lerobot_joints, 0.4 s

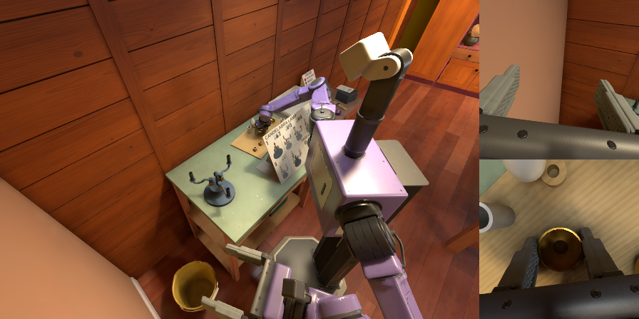R joints 81 107 62 92 59 50 48, 284 -692 28, 13 -28 -95, -90 -44 0, 53. L joints 145 120 77 138 79 55 -17, 433 363 546, 94 -34 -7, -35 -93 -13, 94. Torso joints 835. Base. Camera 380 496 1001, 3 -69 -72, -100 -1 -4
{"right_j1.pos": 81.1, "right_j2.pos": 107.4, "right_j3.pos": 61.7, "right_j4.pos": 92.3, "right_j5.pos": 59.0, "right_j6.pos": 49.6, "right_j7.pos": 47.9, "right_grip.pos": 57, "left_j1.pos": 144.8, "left_j2.pos": 119.8, "left_j3.pos": 77.1, "left_j4.pos": 137.6, "left_j5.pos": 79.5, "left_j6.pos": 54.9, "left_j7.pos": -17.0, "left_grip.pos": 100, "t1.pos": 835.4, "forward.pos": 0.0, "left.pos": 0.0, "turn_left.pos": 0.0}

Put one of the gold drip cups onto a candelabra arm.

{"right_j1.pos": 80.8, "right_j2.pos": 109.8, "right_j3.pos": 66.9, "right_j4.pos": 97.8, "right_j5.pos": 55.9, "right_j6.pos": 55.4, "right_j7.pos": 44.9, "right_grip.pos": 53, "left_j1.pos": 144.8, "left_j2.pos": 119.9, "left_j3.pos": 77.1, "left_j4.pos": 137.5, "left_j5.pos": 79.6, "left_j6.pos": 54.9, "left_j7.pos": -17.1, "left_grip.pos": 100, "t1.pos": 835.4, "forward.pos": 0.0, "left.pos": 0.0, "turn_left.pos": 0.0}
